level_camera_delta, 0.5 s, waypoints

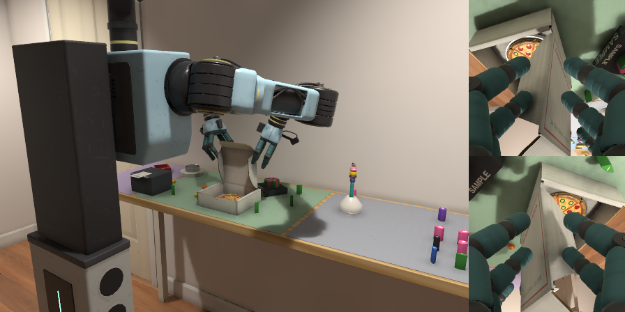R 87 289 1176, -36 93 10, -27 0 -96, 28, tips 19 -22 131, 19 22 131, -19 23 131, -19 -22 131. L -54 289 1276, 22 93 -30, 80 0 60, 28, tips 19 22 131, 19 -22 131, -19 -22 131, -19 22 131. Base. Camera 1245, 0 22 97, 100 1 0

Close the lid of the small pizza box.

R479518470511499497501t500500500i500500500m500498500r500500500 L480519469507501491501t500500500i500500500m500501500r500501499 B500500500
